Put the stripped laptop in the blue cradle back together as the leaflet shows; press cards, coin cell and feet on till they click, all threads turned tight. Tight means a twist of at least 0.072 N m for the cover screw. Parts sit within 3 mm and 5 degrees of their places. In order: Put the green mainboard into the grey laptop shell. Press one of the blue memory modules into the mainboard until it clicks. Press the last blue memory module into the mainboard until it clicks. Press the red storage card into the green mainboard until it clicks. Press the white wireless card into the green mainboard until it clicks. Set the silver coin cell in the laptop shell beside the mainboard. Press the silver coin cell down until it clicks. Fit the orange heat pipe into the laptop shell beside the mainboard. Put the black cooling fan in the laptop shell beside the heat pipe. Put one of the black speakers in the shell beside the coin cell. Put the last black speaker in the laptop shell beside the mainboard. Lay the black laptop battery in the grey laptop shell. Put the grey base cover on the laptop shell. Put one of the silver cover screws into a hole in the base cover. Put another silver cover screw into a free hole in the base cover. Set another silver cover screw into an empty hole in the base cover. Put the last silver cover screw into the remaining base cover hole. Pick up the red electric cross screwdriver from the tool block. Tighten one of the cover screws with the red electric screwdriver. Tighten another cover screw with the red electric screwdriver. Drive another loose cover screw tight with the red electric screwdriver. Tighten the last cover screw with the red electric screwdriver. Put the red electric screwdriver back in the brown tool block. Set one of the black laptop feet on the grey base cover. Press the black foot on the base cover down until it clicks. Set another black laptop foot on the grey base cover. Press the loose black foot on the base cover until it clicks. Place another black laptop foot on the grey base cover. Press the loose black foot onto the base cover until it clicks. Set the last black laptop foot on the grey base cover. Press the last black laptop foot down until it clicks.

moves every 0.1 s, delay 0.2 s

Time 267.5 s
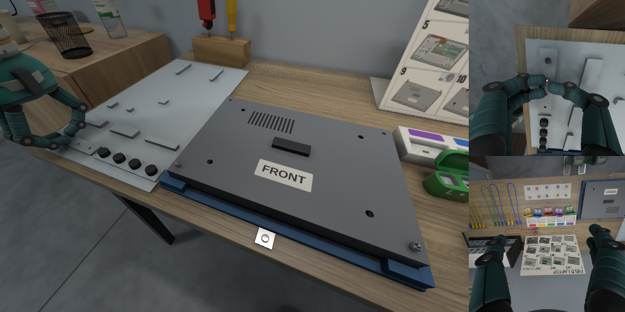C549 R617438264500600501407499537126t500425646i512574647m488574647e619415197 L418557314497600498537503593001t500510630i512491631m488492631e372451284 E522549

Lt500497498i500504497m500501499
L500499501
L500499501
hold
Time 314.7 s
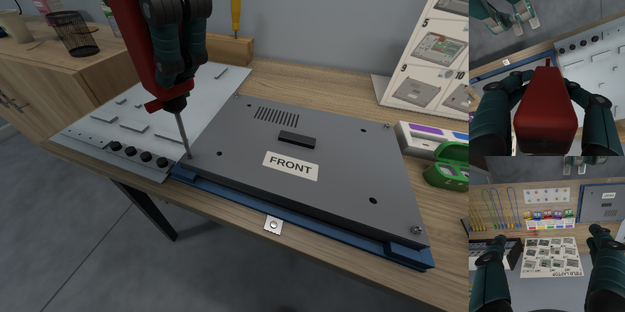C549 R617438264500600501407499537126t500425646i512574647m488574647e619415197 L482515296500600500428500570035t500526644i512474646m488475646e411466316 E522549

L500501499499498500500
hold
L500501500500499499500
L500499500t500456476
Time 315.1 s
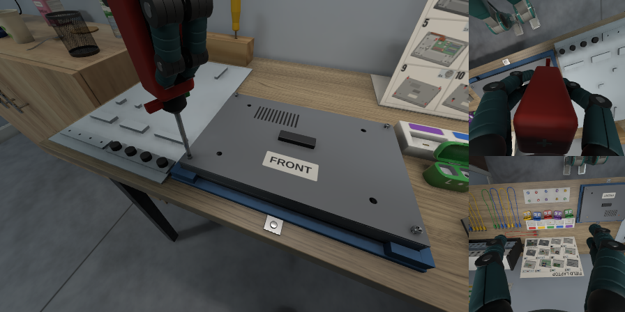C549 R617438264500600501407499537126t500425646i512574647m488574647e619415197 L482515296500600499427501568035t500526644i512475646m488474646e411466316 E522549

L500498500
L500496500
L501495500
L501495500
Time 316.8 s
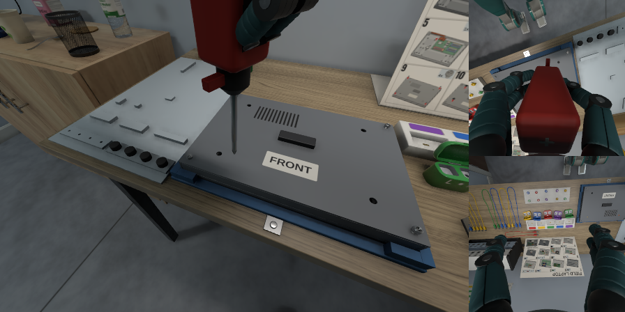C549 R617438264500600501407500537126t500425646i512574647m488574647e619415197 L502505288500600499428501569035t500527645i512475646m488475646e437459322 E522549

L548500480e548447488
L553499480500501500500e552460482
L555499479e554484479
L553501479e551498478
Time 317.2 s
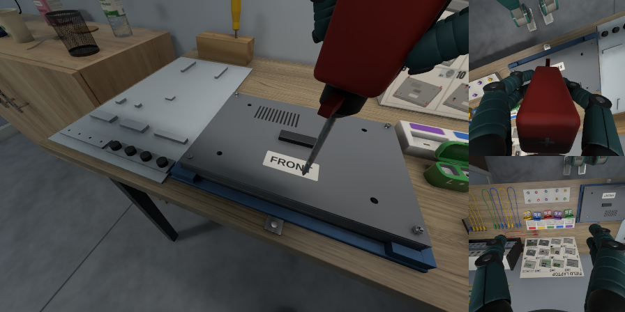C549 R617438264500600501407500537126t500425646i512574647m488574647e620415197 L523505279500600499428501570035t500527645i512475646m488475646e459446319 E522549

L548505480500501499500e544505478
L538508485e534506481
L522511491
L508512497
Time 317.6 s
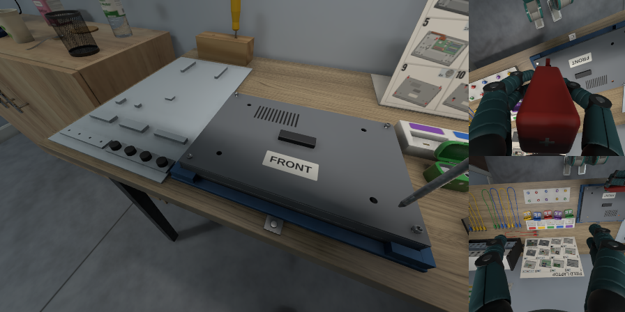C549 R617438264500600501407499537126t500425646i512574647m488574647e619415197 L548507270500600499429500571035t500526645i512475646m488475646e485444307 E522549

L501505500
hold
L500499500
hold
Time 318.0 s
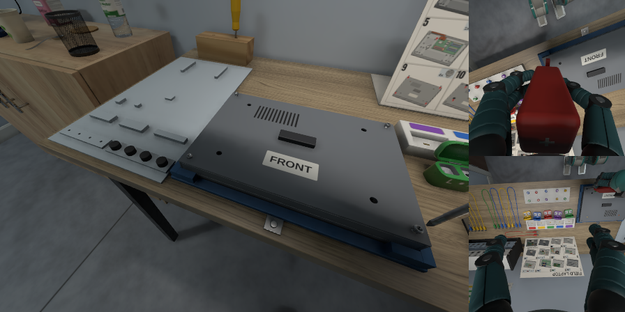C549 R617438264500600501407499537126t500425646i512574647m488574647e619415197 L551511268500600499430501571035t500527645i512475646m488475646e488446306 E522549

hold
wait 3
L500503500499500501500
L501506501499501502500
L501504501
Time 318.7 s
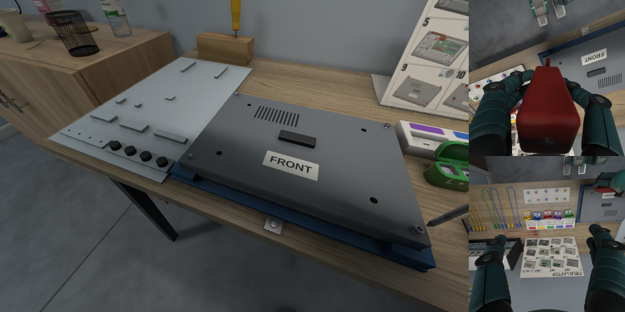C549 R617438264500600501407499537126t500425646i512574647m488574647e619415197 L552511268500600499430501571035t500527645i512475646m488475646e487446306 E522549

hold
hold
L500500500
L500502500
L500504500
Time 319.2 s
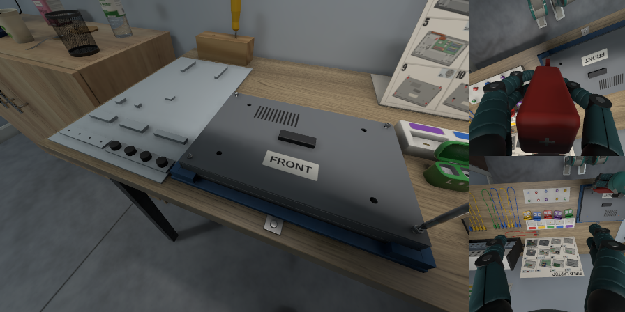C549 R617438264500600501407499537126t500425646i512574647m488574647e619415197 L552513268499600498430500572035t500527645i512475646m488475646e488447306 E522549

L499504500
L499504500
L499505500
hold
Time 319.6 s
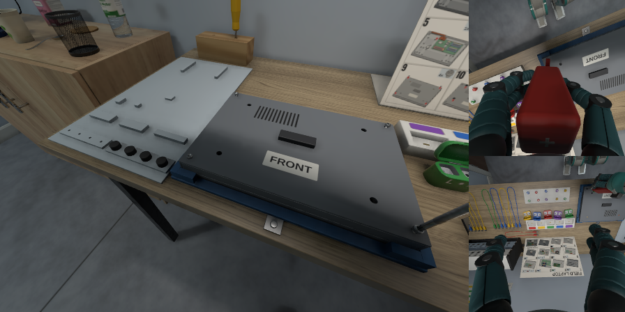C549 R617438264500600501407499537126t500425646i512574647m488574647e619415197 L552514269499600498430501572035t500527645i512475646m488475646e488448306 E522549

hold
L499504500
hold
L499503500
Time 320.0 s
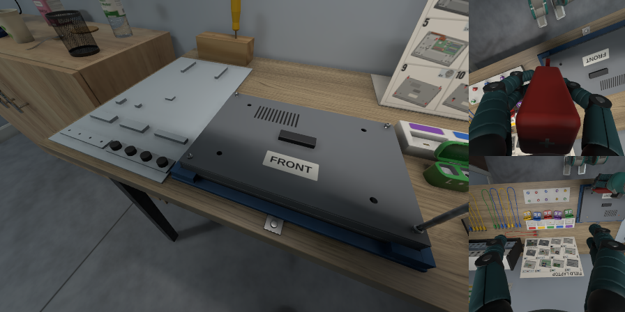C549 R617438264500600501407499537126t500425646i512574647m488574647e620415197 L552514269499600498430501571035t500526644i512475646m488475646e488448306 E522549

hold
hold
hold
hold
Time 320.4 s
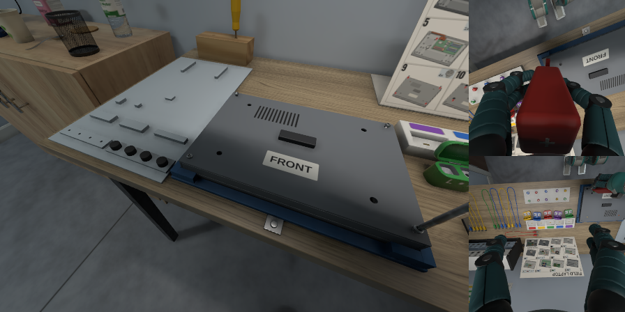C549 R617438264500600501407499537126t500425646i512574647m488574647e620415197 L552514269499600498430501571035t500527645i512475646m488475646e488448306 E522549

hold
L500504500
hold
hold
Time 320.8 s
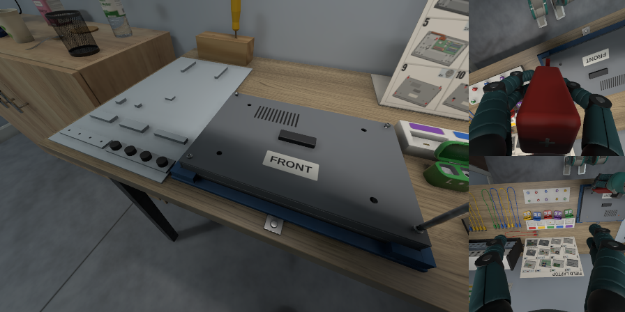C549 R617438264500600501407499537126t500425646i512574647m488574647e619415197 L552514269499600498430501571035t500527645i512475646m488475646e488448306 E522549

hold
hold
hold
hold
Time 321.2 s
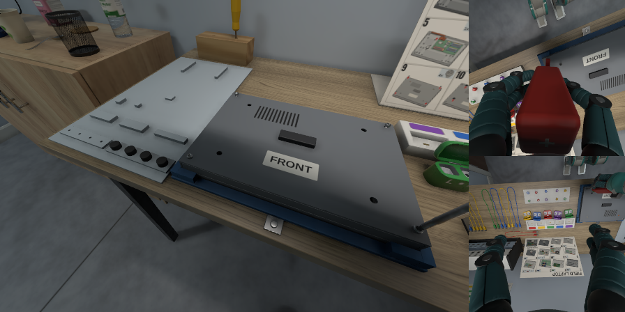C549 R617438264500600501407499537126t500425646i512574647m488574647e620415197 L552514269499600498430500571035t500527644i512475646m488475646e488448306 E522549

hold
hold
hold
hold
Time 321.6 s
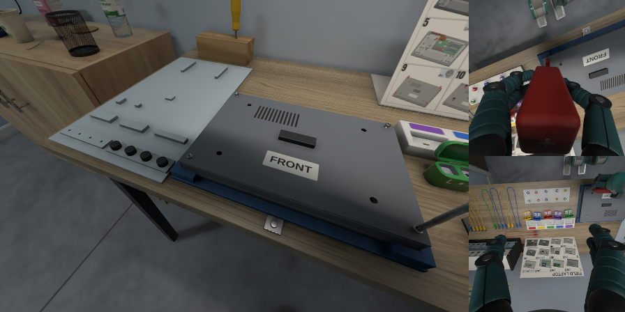C549 R617438264500600501407499537126t500425646i512574647m488574647e620415197 L552514269499600498430500571035t500527645i512475646m488475646e488448306 E522549

L499504500
hold
hold
hold
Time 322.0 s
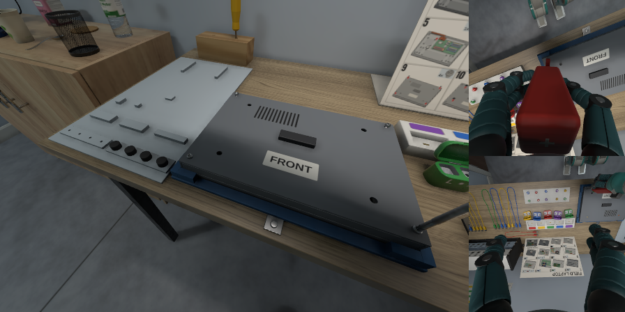C549 R617438264500600501407499537126t500425646i512574647m488574647e619415197 L552514269499600498430500571035t500527644i512475646m488475646e488448306 E522549

hold
hold
hold
hold
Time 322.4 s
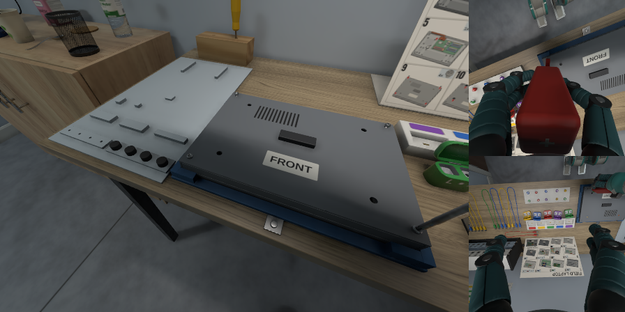C549 R617438264500600501407499537126t500425646i512574647m488574647e619415197 L552514269499600498430500571035t500527644i512475646m488475646e488448306 E522549

hold
hold
hold
L499504500
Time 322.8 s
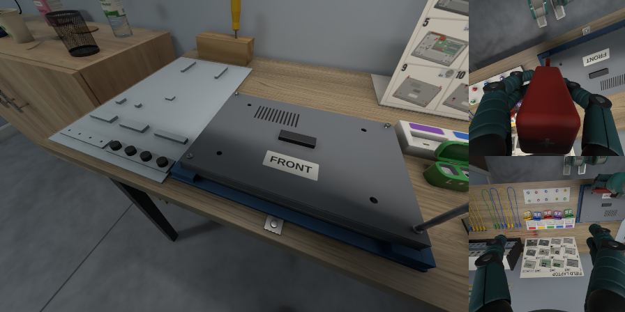C549 R617438264500600501407499537126t500425646i512574647m488574647e619415197 L552514269499600498430500571035t500527645i512475646m488475646e488448306 E522549

hold
hold
hold
hold
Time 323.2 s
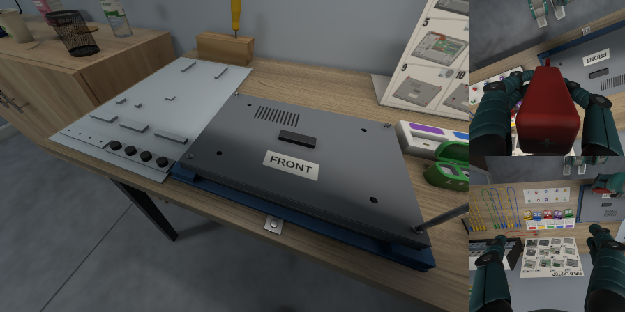C549 R617438264500600501407499537126t500425646i512574647m488574647e620415197 L552514269499600498430501571035t500527644i512475646m488475646e488448306 E522549

hold
hold
hold
hold
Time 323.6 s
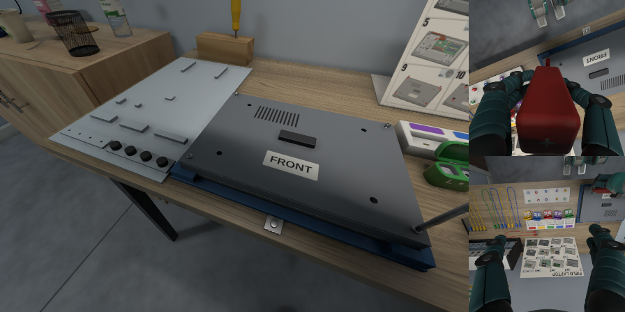C549 R617438264500600501407499537126t500425646i512574647m488574647e619415197 L552514269499600498430501571035t500527645i512475646m488475646e488448306 E522549

hold
L499504500
hold
hold
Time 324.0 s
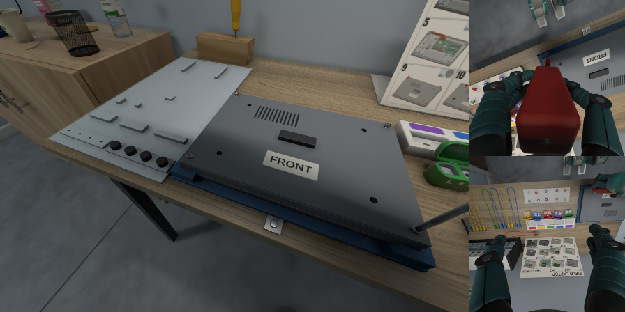C549 R617438264500600501407499537126t500425646i512574647m488574647e619415197 L552514269499600498430501571035t500527645i512475646m488475646e488448306 E522549

hold
hold
hold
hold
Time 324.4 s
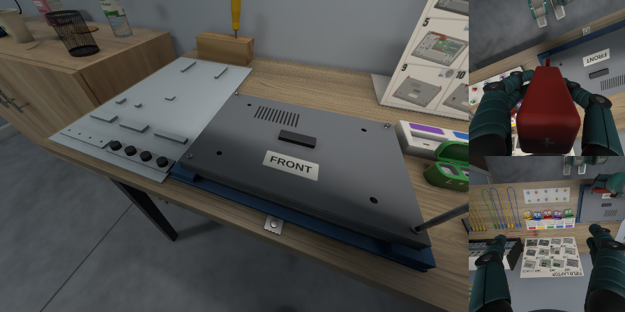C549 R617438264500600501407499537126t500425646i512574647m488574647e620415197 L552515269499600498430501571035t500527645i512475646m488475646e488448306 E522549

hold
L499504500
hold
hold
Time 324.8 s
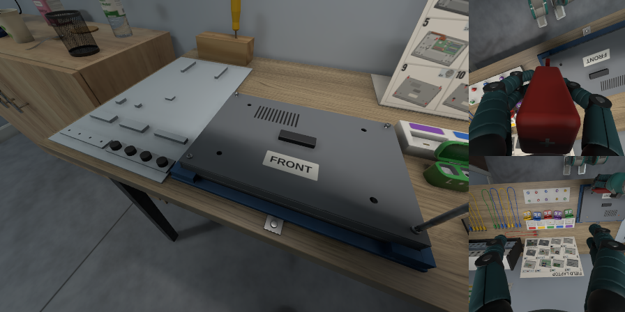C549 R617438264500600501407499537126t500425646i512574647m488574647e619415197 L552515269499600498430501571035t500527645i512475646m488475646e488448306 E522549

hold
L499504500500501501500
hold
hold
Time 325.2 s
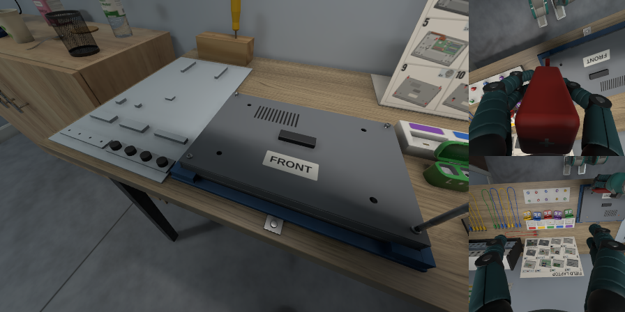C549 R617438264500600501407499537126t500425646i512574647m488574647e619415197 L552515269499600498429501570035t500526644i512475646m488475645e488448306 E522549

hold
L499503499500499501500e500485497
L498502500500495501500e502471493
L499502500500496500500
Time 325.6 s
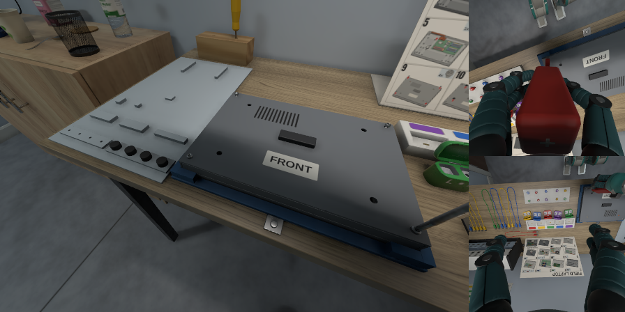C549 R617438264500600501407499537126t500425646i512574647m488574647e620415197 L552515269499600498429500570035t500527645i512475646m488475645e488448306 E522549

hold
L499500501
L499499501e500496499
L500497500
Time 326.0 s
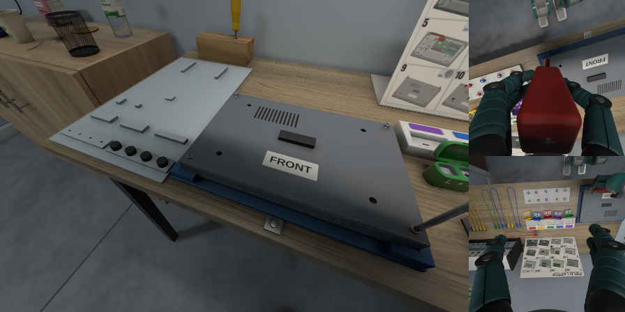C549 R617438264500600501407499537126t500425646i512574647m488574647e619415197 L552515268499600498425500566035t500527645i512475646m488475645e489441304 E522549

L500495500
hold
hold
hold
